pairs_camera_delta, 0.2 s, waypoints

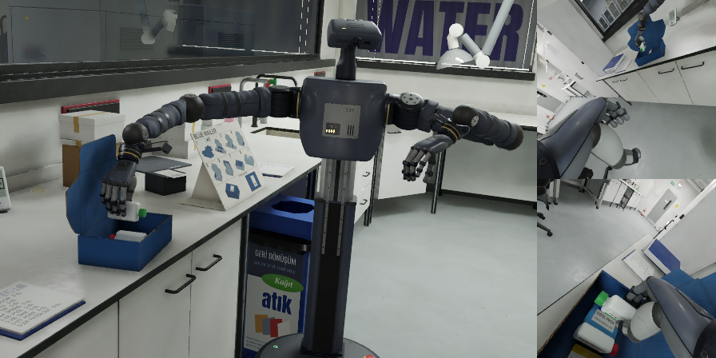R -395 85 1653, -6 98 18, -18 17 -97, 21, tips 14 26 125, 21 61 126, 4 62 125, -13 61 122, -29 59 109. L 422 -6 1718, -22 96 15, 87 12 48, 54, tips 15 -12 124, 21 -81 126, 4 -82 126, -12 -82 122, -28 -84 109. Base. Camera 622, 6 -97 -23

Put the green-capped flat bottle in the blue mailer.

R: position x=-10 y=+37 z=-5 rotation rx=+0.6 ry=-0.5 rz=+0.0 grip=-15 thumb thumb_x=+1 thumb_y=+24 thumb_z=-7 index index_x=-1 index_y=-16 index_z=-6 middle middle_x=+0 middle_y=-6 middle_z=-2 ring ring_x=+1 ring_y=-3 ring_z=-1 little little_x=+0 little_y=-1 little_z=+0 | L: position x=+0 y=+0 z=+0 rotation rx=+0.1 ry=+0.0 rz=+0.0 thumb thumb_x=+0 thumb_y=+0 thumb_z=+0 index index_x=+0 index_y=+0 index_z=-1 middle middle_x=+0 middle_y=+0 middle_z=+0 ring ring_x=+0 ring_y=+0 ring_z=+0 little little_x=+0 little_y=+0 little_z=+0 | base forward=+0 left=+0 turn_left=+0.0
